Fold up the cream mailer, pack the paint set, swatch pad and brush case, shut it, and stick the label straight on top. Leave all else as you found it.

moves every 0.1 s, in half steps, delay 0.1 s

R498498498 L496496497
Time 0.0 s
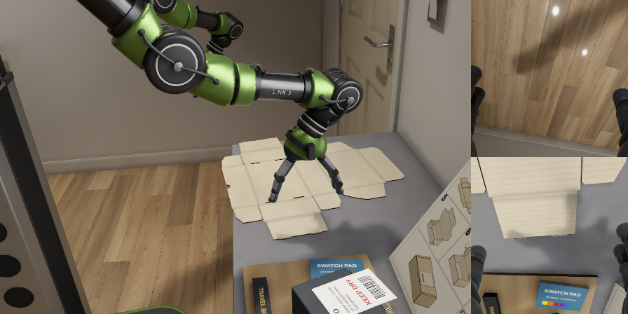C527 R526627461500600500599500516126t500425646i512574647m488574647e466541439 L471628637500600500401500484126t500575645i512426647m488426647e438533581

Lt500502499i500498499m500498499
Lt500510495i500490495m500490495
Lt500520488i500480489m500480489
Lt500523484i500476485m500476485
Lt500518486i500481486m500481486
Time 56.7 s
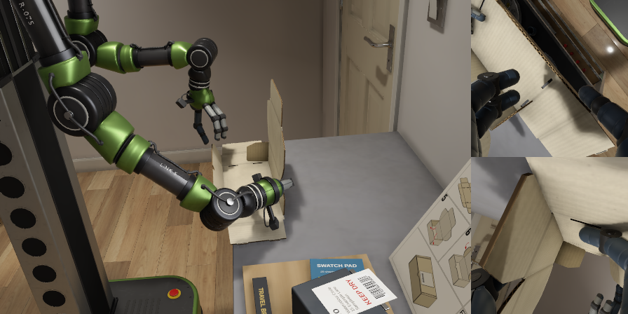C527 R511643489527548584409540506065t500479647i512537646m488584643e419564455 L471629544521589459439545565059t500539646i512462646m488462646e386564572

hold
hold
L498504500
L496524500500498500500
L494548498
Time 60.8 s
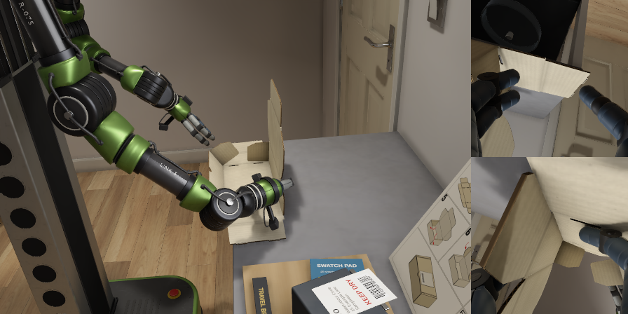C527 R511643489527548584409541506065t500479647i512537646m488583643e419564455 L465637563565576496491513599060t500539646i512462646m488462646e368556593

L483584561526508463500
L489584559524508467500
L499580550517506477500
L508572539
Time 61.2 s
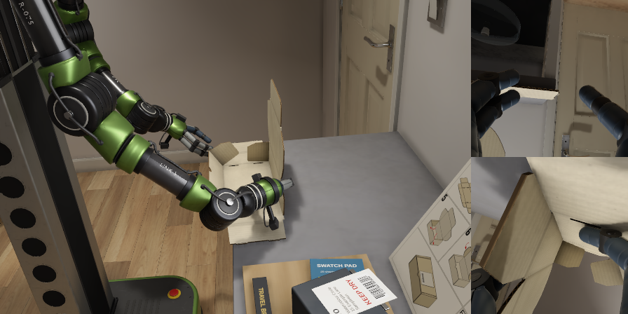C527 R511643489527548584409540506065t500479647i512537646m488583643e419563455 L463650573579562503496500600060t500539646i512462646m488462646e371557593

L509550523
hold
L502510504
hold
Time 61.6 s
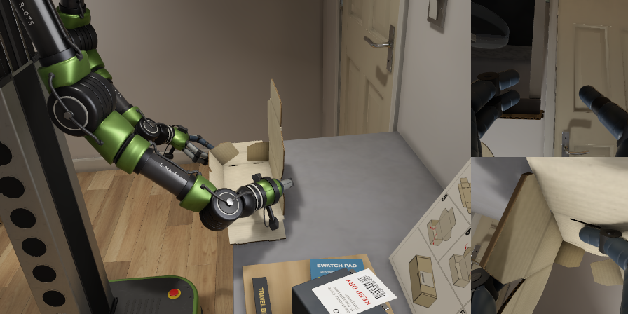C527 R511643489527548584409540506065t500479647i512537646m488583643e419563455 L464660578582557504498496600060t500539646i512462646m488462646e375560586

hold
hold
R496494502500500498500
R492490502498498494500
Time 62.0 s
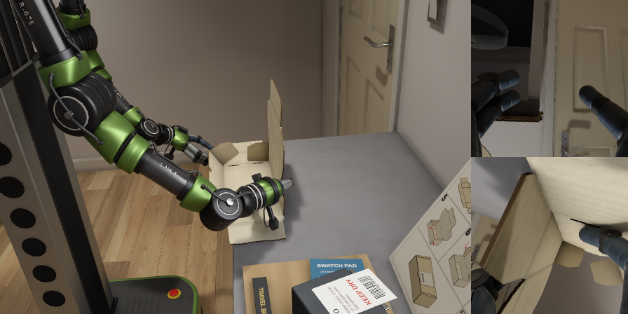C527 R511643489527548584409540506065t500479647i512537646m488583643e419563455 L464660578582557504498496600060t500539646i512462646m488462646e375560585

R492496504i500500501m500508495
R492506502i500496501m500508494
R494510500i500492500
Ri500492500
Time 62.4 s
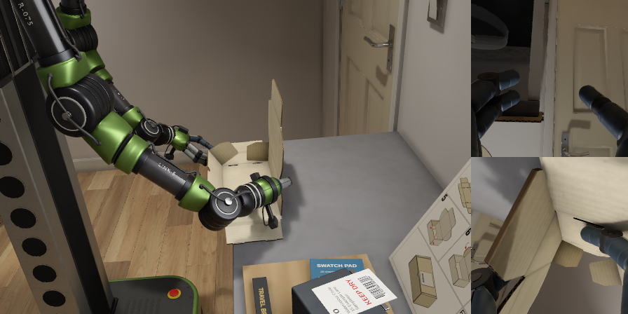C527 R510642490527548584409542505065t500479647i512538647m488585642e418564456 L464660578582558504498496600060t500539646i512462646m488462646e375560585

Ri500498500m500505497
Ri500502500m500507496
hold
Ri500503500m500503499
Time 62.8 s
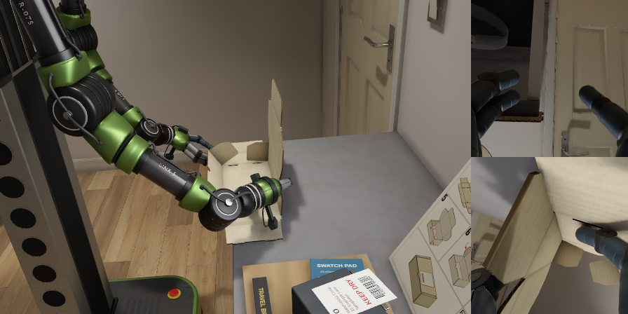C527 R510643490526547584409541505064t500479647i512535647m488585641e418564456 L464660578582558504498496600060t500539646i512462646m488462646e375560585

R496506500m500505498
Rm500506497
Rm500508495
Ri500501500m500510493
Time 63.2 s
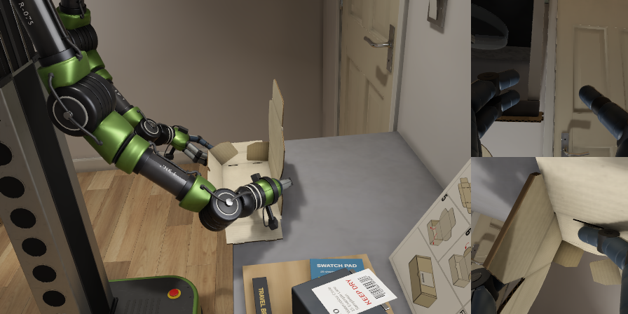C527 R510643490526547584409541505065t500479647i512537647m488585642e419564455 L464660578582557504498496600060t500539646i512462646m488462646e375560585

R496508500i500502500m500509493
hold
hold
Rm500503499
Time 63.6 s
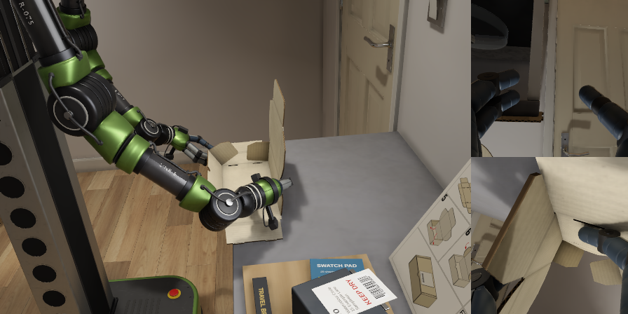C527 R510643490527547584409541506065t500479647i512537647m488586640e419564455 L464660578582557504498496600060t500539646i512462646m488462646e375560585

hold
Ri500503500
R498500500500500500500i500504500m500505497
R494496500498502498500i500505500m500507496
R486492501498502494500i500506501m500508495
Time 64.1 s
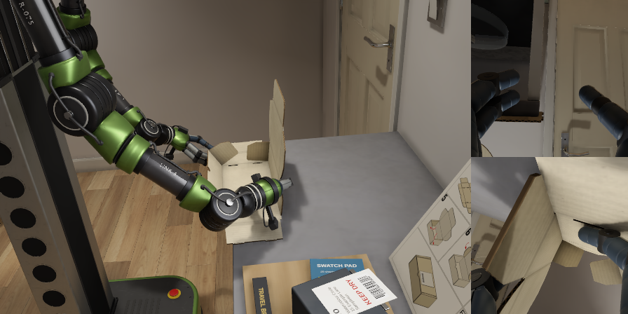C527 R510643490526547584409540506065t500479647i512537646m488586641e419564455 L464660578582557504498496600060t500539646i512462646m488462646e375560585

R482492501498502494500i500501501m500498501
R482494501498502496500
R488502499i500497500
R492510500
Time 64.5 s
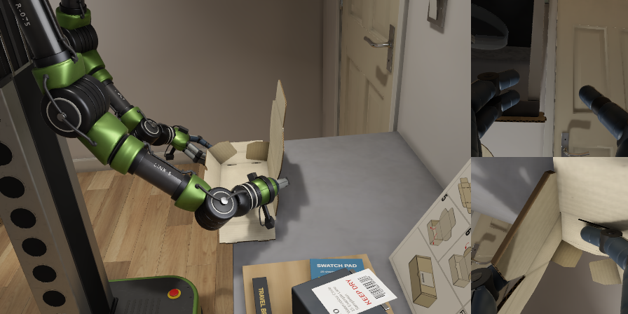C527 R508642490528548583409542506067t500480647i512539647m488589639e414564456 L464660578582558504498496600060t500539646i512462646m488462646e375560585

Ri500499499
hold
R500498500i500501500
Rm500500499
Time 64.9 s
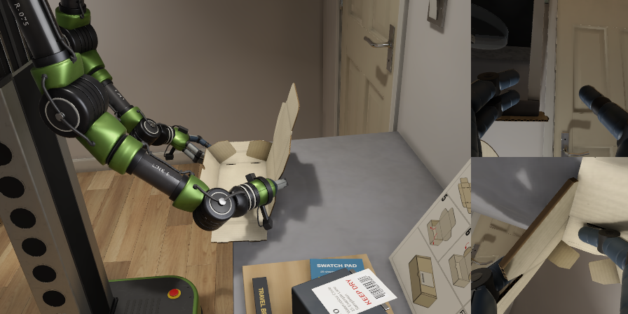C527 R508643490527548583409541507065t500480647i512537646m488587640e415564456 L464660578582557504498496600060t500539646i512462646m488462646e375560585

Rm500501498
R500498500500500498500
Rm500501500
R498500500500500498500
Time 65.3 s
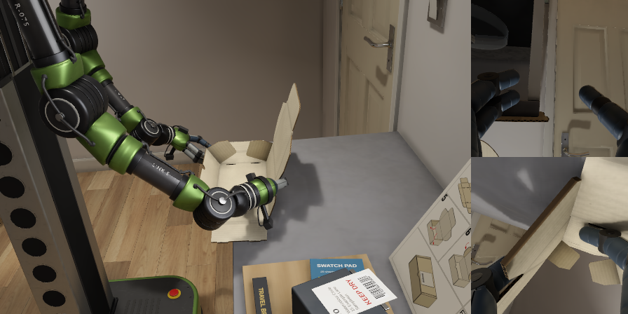C527 R508642490528548583409541506065t500480647i512538647m488587640e414564456 L464660578582558504498496600060t500539646i512462646m488462646e375560585

R498504500500500496500
R498506500500500494500m500499501
hold
Rm500498502
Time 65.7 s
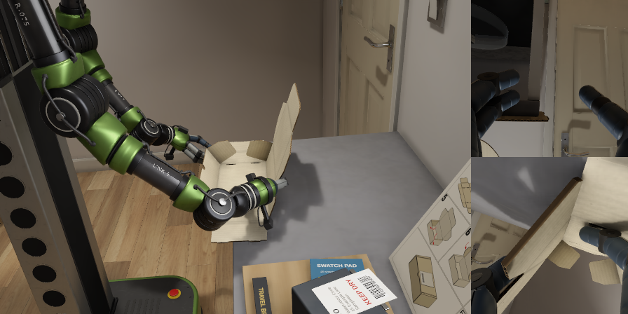C527 R508642490528547584409542507066t500480647i512538647m488588640e415564456 L464660578582558504498496600060t500539646i512462646m488462646e375560585

Rm500497502
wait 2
Rm500497501
R500506502m500499500
Ri500501499m500499499
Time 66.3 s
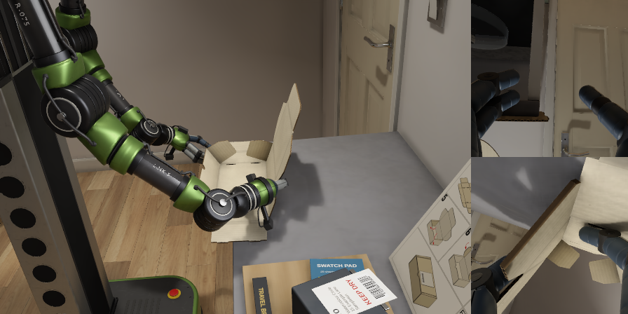C527 R508643489527547584409541507065t500480647i512537647m488588640e415564456 L464660578582557504498496600060t500539646i512462646m488462646e375560585

hold
Rm500498501
R498506500m500498502
hold
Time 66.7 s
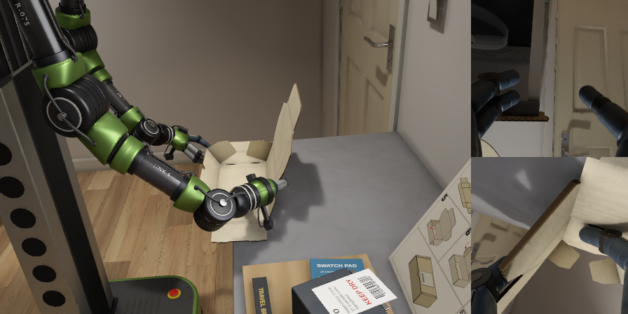C527 R508643490528547584409541507066t500480647i512538646m488588638e416564456 L464660578582557504498496600060t500539646i512462646m488462646e375560585

Ri500500501m500499501
Rm500499502 L500498500t500502500i500498500m500498500
Ri500500502m500498502 L496476500t500510500i500490500m500490500
R498508502m500498502 L490444499t500515500i500485500m500485500
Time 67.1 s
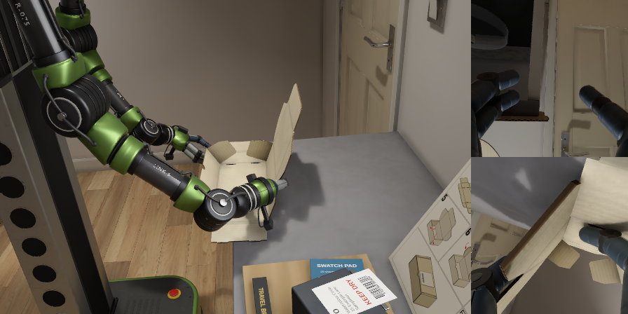C527 R508643489527547584409541507065t500480647i512538647m488588640e416564456 L464660578582557504498496600062t500540646i512461646m488461646e375560585

L486414493500500504500
R498508502498500492500i500502501m500498501 L487400485497502510500
R498506502i500503500m500502498 L494404468497504518500
L503414450494508528500
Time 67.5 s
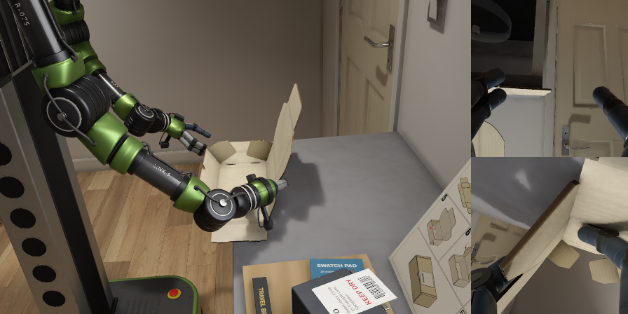C527 R508643489527547584409541507065t500480647i512536647m488587641e416564456 L462647577580560504498496600089t500554646i512448647m488448647e368556592

Ri500501499m500500499 L508424434492510536500
Ri500502499 L510430428492510540500
R498508500i500502499 L508432426492510542500
Ri500503499m500498501 L510432424492510542500
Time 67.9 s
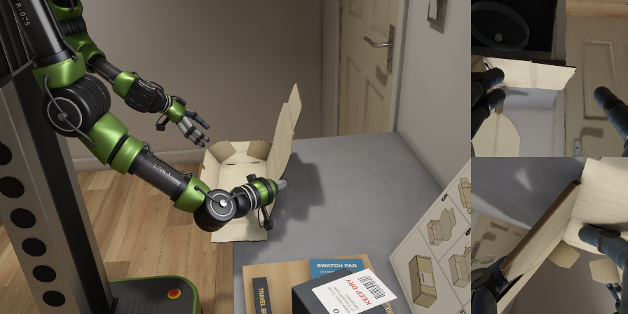C527 R508643490527547584409541507065t500480647i512537646m488588639e416564456 L463635567567574498503500600090t500554646i512447646m488447646e365553597

Ri500503499m500498502 L510432424492512544500
Ri500503500m500497503 L510434424492512544500
Ri500503501m500496504 L529450419494506540500
Ri500502502 L551474411498498534500
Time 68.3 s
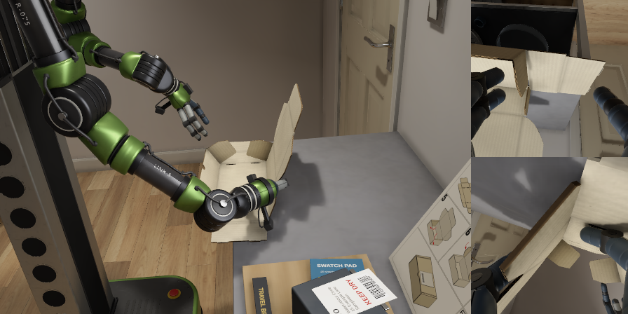C527 R508643489527547584409541507066t500480647i512538646m488588640e416564456 L464625555547588491508506600090t500554646i512447646m488447646e368556594

Ri500502503 L572494404502490530500
Ri500501503m500505496 L582504400504488528500
Ri500501500m500507495 L586506399507486526500
Rm500508494 L588506399507488526500
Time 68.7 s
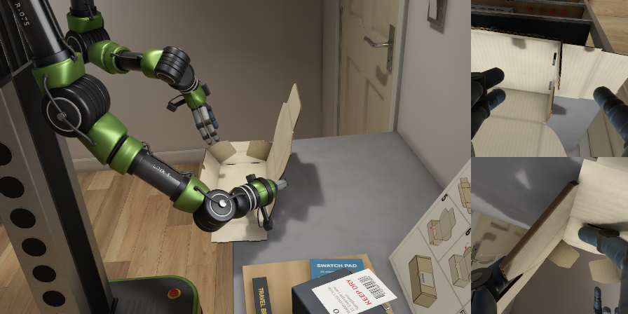C527 R508643489528547584409541507064t500480647i512537647m488586642e416564456 L474623540532594494503506600090t500554646i512447646m488447646e386563581

R500506502i500502498 L583518409505488524500
Ri500502498m500508494 L579534422505490522500
Ri500502499m500508494 L565558448
Ri500502501m500508494 L552576469502496508500
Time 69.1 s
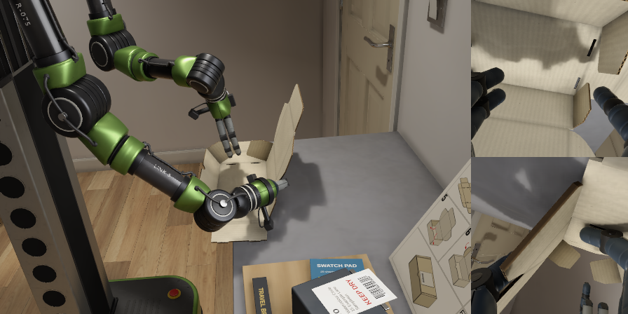C527 R508643490528547584409541507066t500480647i512538645m488588640e416564456 L487627526520598499495502600090t500554646i512447646m488447646e408565564

Ri500501502m500508494 L537584488
Ri500499502m500507495 L526582495
Ri500499502m500508494 L518572499
Ri500499502 L510558501
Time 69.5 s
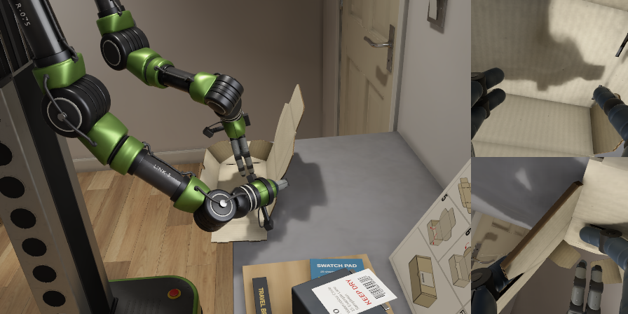C527 R508643489528547584409541508066t500480647i512538647m488589640e415564456 L494640523517599500494501600090t500554646i512447646m488447646e418563556

L504546500
L500542502
Ri500502499 L498530502
Ri500503498 L498522502
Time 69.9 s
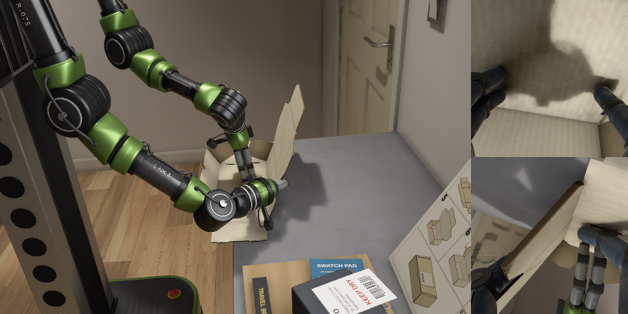C527 R508643489528547584409541508065t500480647i512536648m488589640e416564456 L495647523517598499494502600090t500555646i512448646m488447646e422562554

R496508502i500502499 Lt500499500
hold
R496510502 Lt500498500
Ri500499500 Li500498502
R496510502 Lt500497501
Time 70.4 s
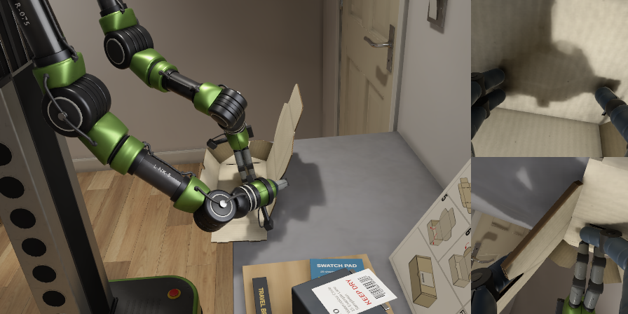C527 R508643489528546584409541508066t500480647i512538647m488588641e416564456 L495648522517598499494502600091t500556645i512448645m488447646e422561553

hold
R496506502 Li500498502
R498494502 Lt500497501i500498502
R498484502m500507495
R500484502m500508494 L504520502502496500500t500496501
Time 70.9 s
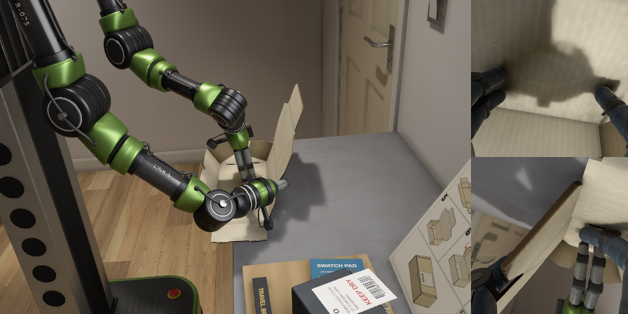C527 R508643489528547584409541507065t500480647i512537646m488588641e416564456 L495647523517599499494502600091t500555645i512448646m488447646e422561554

R502486502498502496500m500508494 L508520502502494498500t500496502i500497502
R502494504m500504497 L512520503502490498500
R502498504500502500500m500501499 L516522503502490498500i500497502
R504500502500502502500m500497502 L514522503500492498500t500496501
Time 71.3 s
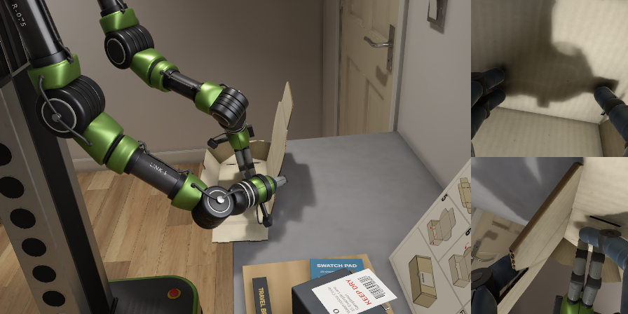C527 R508640490530547583410543507069t500481647i512537646m488596635e413565457 L495647523517599499493502600090t500555646i512447647m488447646e423561553

R504502502m500495503
Rm500494504 Lt500498500
Rm500495503 Lt500495500i500503500m500504500
L502502500500500500500t500491500i500507500m500507500
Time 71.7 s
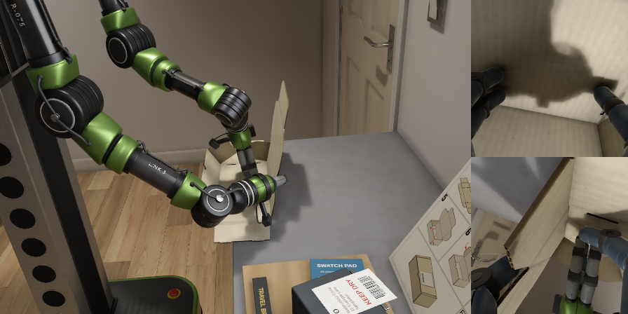C527 R508640490530547583410543508067t500481647i512537646m488591638e413564457 L496647523516599499489502599091t500555646i512446647m488447646e424561552

Lt500487501i500510501m500508501
Lt500487501i500510501
L500502502
hold
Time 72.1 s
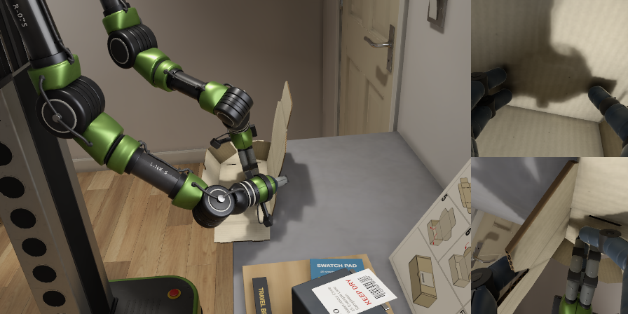C527 R509641490530547583410542508065t500481647i512537646m488588640e412565457 L497647522516599500489502599078t500547646i512450647m488455647e424561552

Lt500499500i500503500m500499500
R496496502 L500512504500496498500t500502500i500501500m500496500
R496494502500502498500 L504518504502494496500t500504500i500499500m500495500
L504520506t500505500i500498500
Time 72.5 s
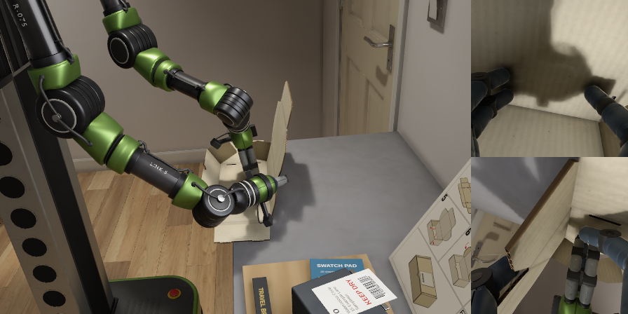C527 R508641490530547583410542508065t500481647i512537646m488588640e412565457 L497647522516599500489502599074t500545646i512452647m488455647e424561552

L504520506t500506500i500497500m500497499
Li500496501m500497499
Lt500506500
L502520508500498498500t500506500m500498500
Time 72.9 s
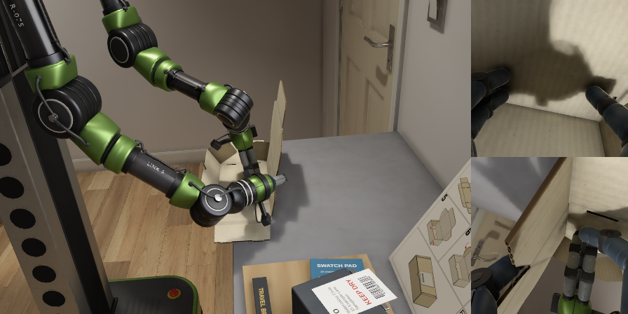C527 R508640490531547583410543509065t500481647i512537646m488588640e411565457 L497647522518598501487502599078t500546645i512453646m488450647e425560551

Lt500506500
Li500495501
hold
R498500504498502500500 Lt500506500
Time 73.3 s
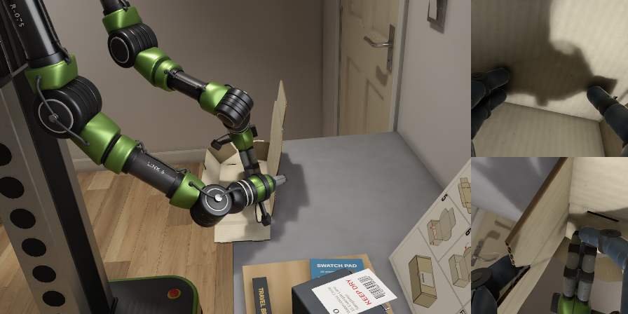C527 R508640490531547583410543509065t500481647i512537646m488588640e411565457 L498647522518598500487502599080t500547645i512452646m488448647e425560551

R490502503498504500500
R482504503498506500500
R480508503498508500500
R484514503
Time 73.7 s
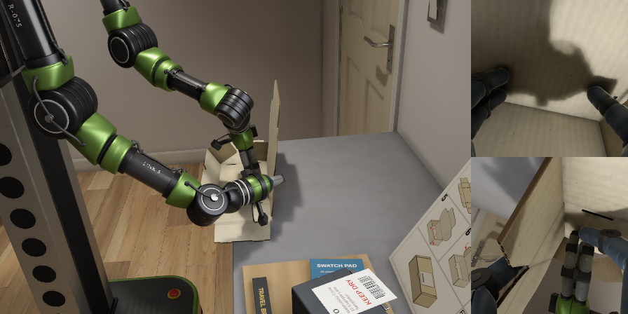C527 R506640490533547582411543511066t500480647i512537646m488588640e409565458 L498647522518598500487502599080t500547645i512452646m488448647e425560552

R490522503 Lm500499500
R496520502
R500516502
hold
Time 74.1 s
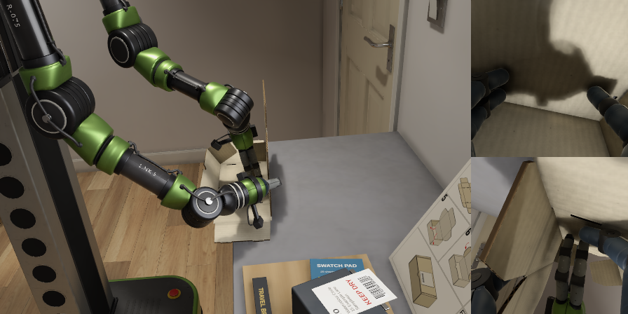C527 R505642490534547581411543513067t500479647i512537646m488588640e408565458 L498647522518598500487502599080t500547645i512452646m488448647e425560551

Rm500499500
hold
hold
hold
Ri500501500
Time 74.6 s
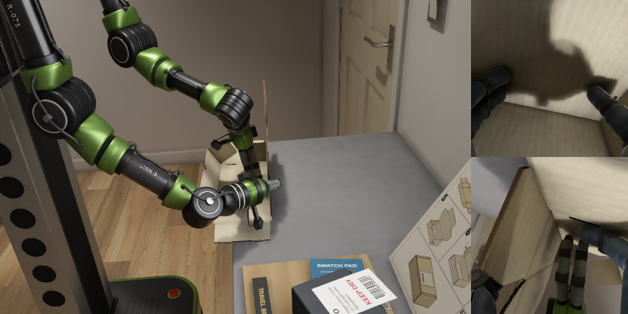C527 R505643490533547582410541513066t500479647i512537646m488587640e408565458 L498647522518598500487502599080t500547645i512452646m488448647e426560551

R500510502
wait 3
Rm500500501 L498506506t500499500i500503501m500509500
Ri500501501 L496492504t500492500i500509501m500515500
R498510502m500499501 L492472504t500480498i500518500m500522498
Rm500499501 L488450501t500469494i500527497m500526496
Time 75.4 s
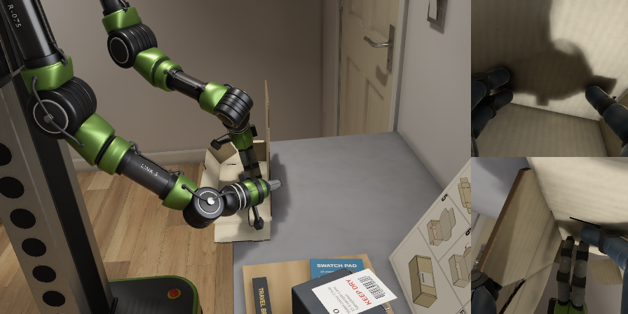C527 R505643490533547582409540513067t500479647i512538646m488588640e408565458 L497647523518598501487502599069t500543645i512455646m488458647e425560552

Ri500502502 L482424499500502498500t500468490i500528494m500526494
R498508502 L476412501t500511502i500494501m500492501
L480430503
Lm500483503
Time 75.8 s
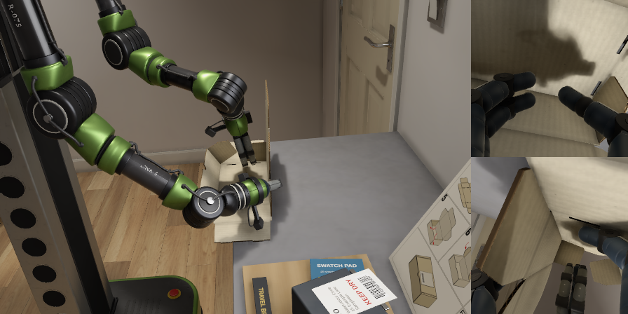C527 R505643490533548582409540513066t500479647i512537647m488587641e408565458 L495637523519598500487502599021t500517640i512478643m488479643e420562555

L496484502m500493501
R498508502
hold
hold
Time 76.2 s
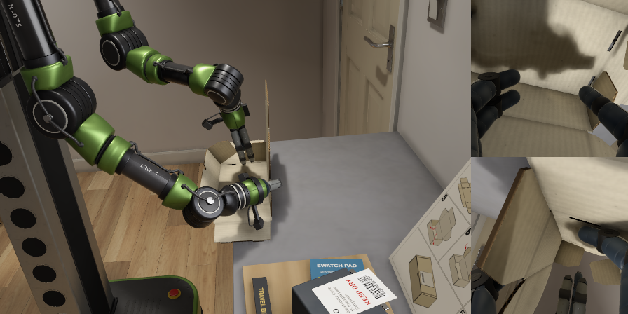C527 R505643490533548582410541513066t500479647i512537647m488587641e408565458 L494632523519598501488502599059t500539645i512463647m488462646e418563556

L494486504
L490474507498500498500
L483462511
L479460517498502496500
L461470544497504488500
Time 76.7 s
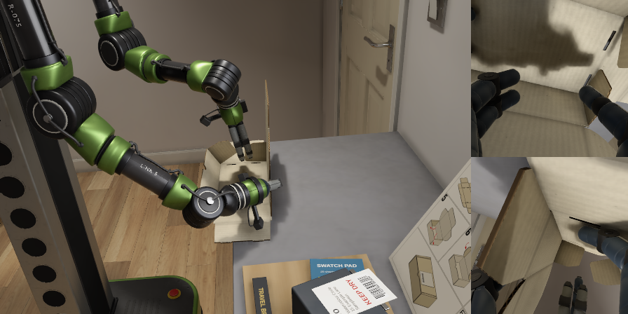C527 R505643490533548582410541513066t500479647i512537647m488587641e408565458 L493630523519598500488502599059t500539645i512463647m488462646e416563558

L442482571493506480500
L424494596489508473500
L416498605490508469500
L414500609490510469500
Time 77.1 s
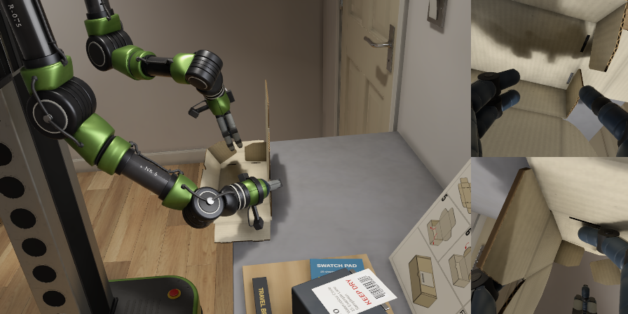C527 R505643490533547582410541513066t500479647i512537647m488587641e408565458 L485625533528596496491507599059t500539645i512463647m488462646e402565568

L414500609490510467500
Ri500502498m500503497 L416500607488510467500
Ri500503498m500507494 L420506606490508467500
R498510502i500504497m500507493 L441530593498506466500
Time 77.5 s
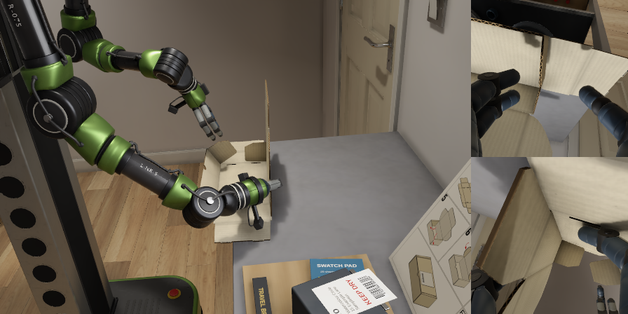C527 R505643490533548581410541513066t500479647i512537647m488588640e408565458 L472625550544589488498514599059t500539645i512463647m488462646e376560585

L463558580508504462500
Ri500503500m500504497 L482580571514502461500
R496510500i500502503m500502501 L490592568518502459500
L494596566518502459500
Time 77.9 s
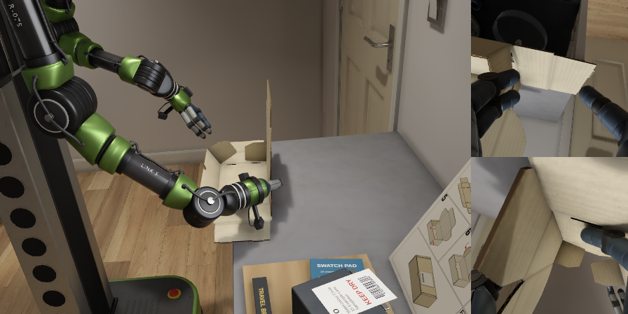C527 R505643490533547581410541513068t500479647i512539644m488589637e409565458 L465632565560579488504512599059t500539645i512463647m488462646e360553591

R494512502i500498503m500495504 L494596564520502461500
R496512502i500498503 L499594562518502463500
Rm500495503 L503592556516502469500
R498510502m500496502 L509586547511502479500
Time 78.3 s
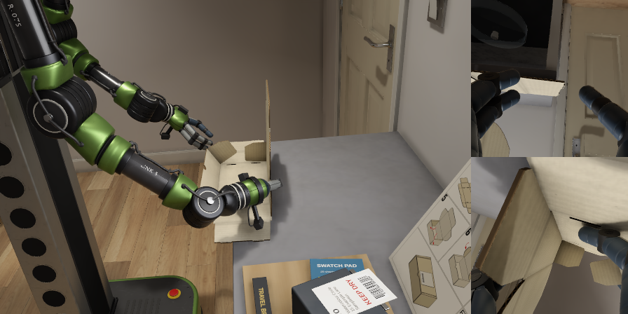C527 R505643490533548582409540513066t500479647i512536647m488587640e408565458 L464646575576565495506501600059t500539645i512463647m488462646e361554587

Ri500503500m500497501 L516574533
Ri500506498 L515550521
R500508502
Ri500503499m500501500
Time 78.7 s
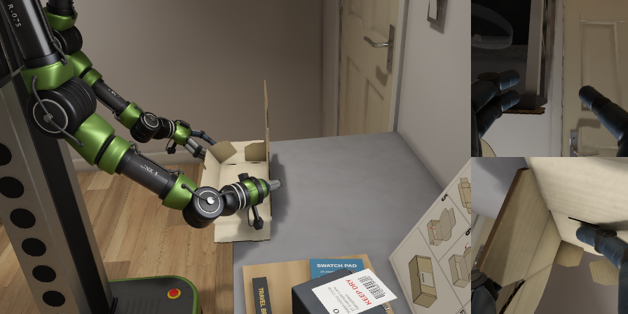C527 R505643490533548582409540513065t500479647i512535647m488587640e408565458 L466658582582557497507496600059t500539645i512463647m488462646e368559575

Ri500504500
Ri500505500m500499501
Ri500505501
R494510502m500497502
